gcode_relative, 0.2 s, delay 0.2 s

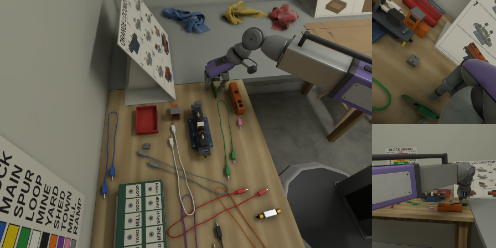R 612 -428 18, 0 0 -100, 100 -8 0, 14, tips 15 24 122, 15 73 123, 7 33 79, -9 30 73, -17 30 64. Base. Camera 804 128 625, -8 -55 -83, -99 14 0

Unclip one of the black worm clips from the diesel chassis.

G91 G1 X4.7 Y-0.5 Z0.6 A0.0 B0.0 C-0.5 S18.3
M100 (middle) -1.0 0.9 2.4
M100 (ring) 0.0 0.5 1.2
M100 (little) 0.6 0.6 1.1
